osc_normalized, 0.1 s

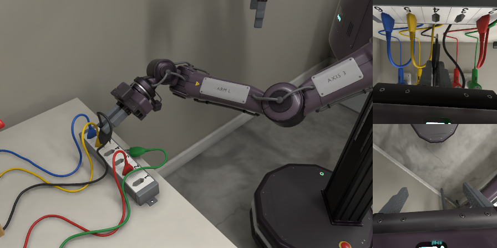R 374 -31 320, 0 0 -100, 0 100 0, 110. L 761 255 136, 65 65 -39, -69 72 7, 12. Camera 519 859 703, 4 -74 -67, -100 -5 0

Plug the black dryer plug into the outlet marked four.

[0.000, 0.000, 0.000, 0.000, 0.000, 0.000, -1.00, 0.000, -0.006, -0.046, -0.006, -0.003, 0.008, 0.99]
